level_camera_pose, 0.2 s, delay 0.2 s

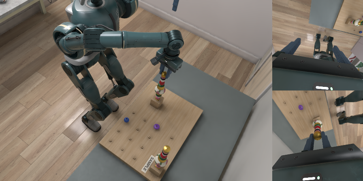R 191 817 664, -1 100 1, -74 -1 68, 25. L 265 662 986, 0 100 0, -57 0 -82, 110. Base. Camera 1118, 6 82 57, 100 -7 0
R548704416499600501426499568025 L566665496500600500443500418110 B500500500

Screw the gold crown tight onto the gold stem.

R548704416501600501477500597040
